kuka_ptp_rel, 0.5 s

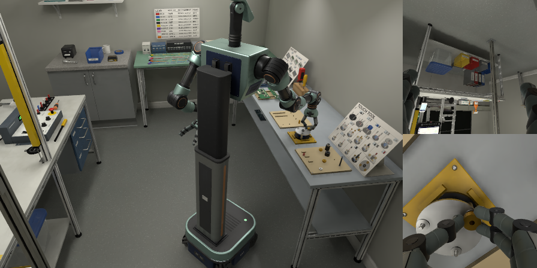R joints 35 1 50 -3 -86 76, 586 -265 930, -2 -7 -100, 23 -97 6, 11, tips 0 -15 145, 12 13 146, -12 14 146. L joints -41 7 102 1 -111 84, -28 298 882, -76 10 -65, -14 -99 0, 126, tips 0 75 145, 12 -74 147, -12 -74 147. Torso joints 920. Base. Camera -1138 -912 1964, 60 59 -54, 69 -72 -1

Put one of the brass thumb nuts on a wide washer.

R: PTP_REL {A1 3.33, A2 1.60, A3 -5.77, A4 4.79, A5 0.41, A6 60.67}
R: GRIP(0.4)
R: SET_thumb({thumb_x 0.0, thumb_y -5.0, thumb_z 2.9})
R: SET_index({index_x 0.0, index_y 4.5, index_z 2.8})
R: SET_middle({middle_x 0.0, middle_y 5.5, middle_z 3.1})
